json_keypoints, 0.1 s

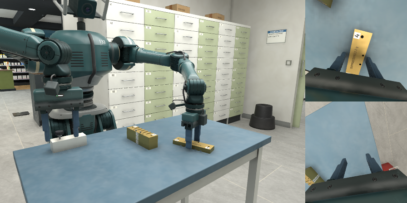R 498 -238 128, 0 0 -100, -16 -99 0, 58. L 568 204 18, 0 0 -100, -28 96 0, 61. Base. Camera 1056 -373 320, -77 61 -19, 62 79 0
{"right": {"points": [498.5, -237.9, 248.5, 504.2, -199.6, 128.4, 492.0, -276.5, 128.6]}, "left": {"points": [568.1, 204.2, 138.1, 556.8, 243.0, 18.1, 579.4, 165.4, 18.1]}, "base": [0.0, 0.0, 0.000]}

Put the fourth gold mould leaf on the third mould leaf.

{"right": {"points": [498.6, -238.1, 248.4, 504.3, -199.8, 128.4, 492.0, -276.7, 128.5]}, "left": {"points": [567.9, 204.1, 133.1, 561.1, 228.1, 13.1, 575.1, 180.3, 13.1]}, "base": [0.1, 0.1, 0.000]}
